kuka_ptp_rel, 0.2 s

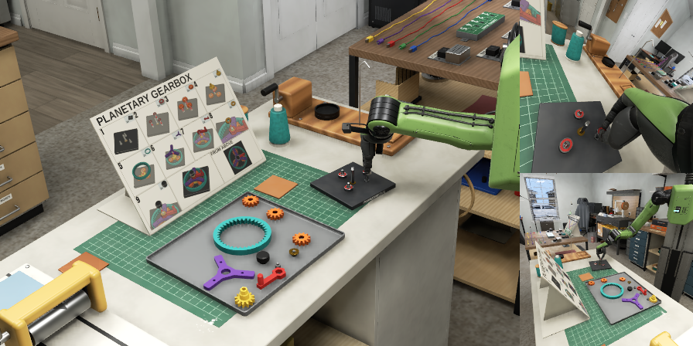R joints -1 35 105 -91 80, 432 -434 56, 6 2 -100, 28 -96 0, 0, tips 16 37 123, 17 56 124, 7 45 62, -10 44 55. Torso joints 815. Base. Camera 96 1214 1060, 30 -80 -52, -95 -32 -6

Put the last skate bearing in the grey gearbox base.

PTP_REL {A1 -0.74, A2 -0.18, A3 -1.04, A4 2.70, A5 -0.79}
